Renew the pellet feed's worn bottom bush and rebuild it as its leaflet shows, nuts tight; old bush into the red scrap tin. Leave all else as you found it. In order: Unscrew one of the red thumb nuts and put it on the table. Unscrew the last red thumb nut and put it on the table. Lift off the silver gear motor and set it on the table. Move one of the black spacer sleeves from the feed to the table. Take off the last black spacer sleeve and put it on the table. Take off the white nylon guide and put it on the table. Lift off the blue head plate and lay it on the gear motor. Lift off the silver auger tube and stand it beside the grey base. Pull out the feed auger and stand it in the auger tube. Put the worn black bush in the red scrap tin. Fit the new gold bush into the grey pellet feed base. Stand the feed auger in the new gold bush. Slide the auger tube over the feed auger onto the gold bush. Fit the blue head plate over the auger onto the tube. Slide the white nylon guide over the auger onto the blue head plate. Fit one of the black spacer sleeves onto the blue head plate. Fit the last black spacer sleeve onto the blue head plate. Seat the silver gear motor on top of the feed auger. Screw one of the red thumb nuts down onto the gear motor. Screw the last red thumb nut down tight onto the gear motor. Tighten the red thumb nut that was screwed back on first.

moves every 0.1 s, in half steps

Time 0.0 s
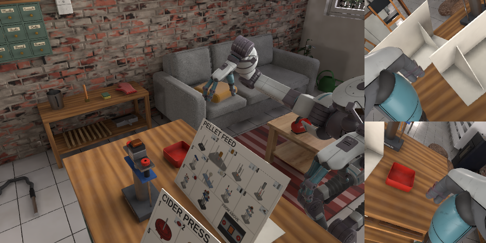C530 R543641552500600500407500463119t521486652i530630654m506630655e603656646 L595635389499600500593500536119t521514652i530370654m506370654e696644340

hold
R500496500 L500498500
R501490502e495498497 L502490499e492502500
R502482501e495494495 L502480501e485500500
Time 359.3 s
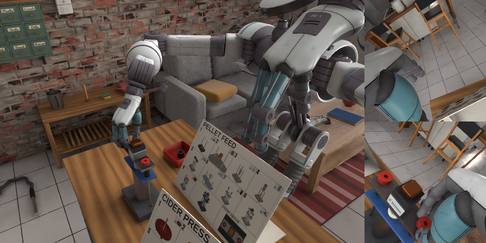C530 R448636450500600500439500421018t521536653i533574654m509576654e464585587 L537554343499600500577501564119t521514652i530370654m506370654e640577367

R498500501500546500500
R498500501501546502500m499488495
R498498501501546502500t505522493i498491497m499487495
R499500502500548500500e500484463
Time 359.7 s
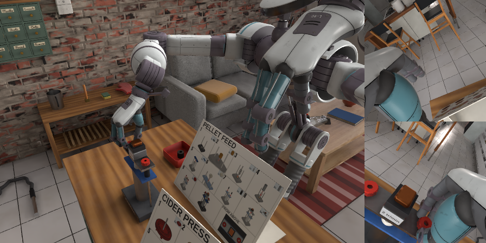C530 R448636450500600500416500445018t520537653i534573654m509577654e464584581 L537554343499600500577501564119t521514652i530370654m506370654e640577367

R499500502500548500500t505525492i498489496m499486494
R499500502502546501500t506528490i498488495m499484493
R498500501502546501500t506529490i498487495m498483493
R498500501502546499500
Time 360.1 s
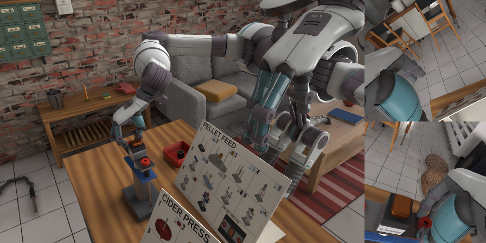C530 R448636450500600499403500476016t519537652i534572654m509576654e464581573 L537554343499600500577501564119t521514652i530370654m506370654e640577367

R499500502500546500500
R499500502502546499500t509529490
R499500502502546499500
R501500502502536499500
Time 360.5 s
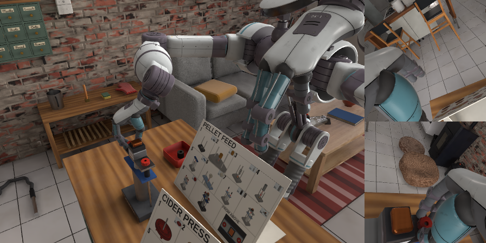C530 R448636450500600499400500508015t518538652i535572653m508576655e465581563 L537554343499600500577500564119t521514652i530370654m506370654e640577367

R501500502502524501500
R501500504502512501500
R499500504500506500500
Rt510529489m500484492
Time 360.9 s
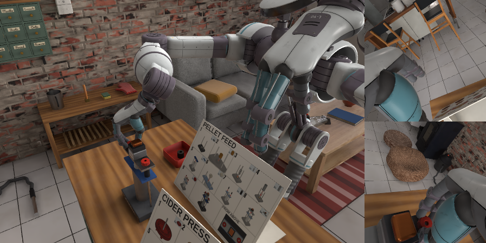C530 R448636450500600500402500519015t518538652i535572653m508576655e466581560 L537554343499600500577500564119t521514652i530370654m506370654e640577367

hold
Rt508522493i497491497m500488494
Rt502508498i499497499m500495498
Rt499500500i500500499m499500500
Rt500499500i500501500m499500500
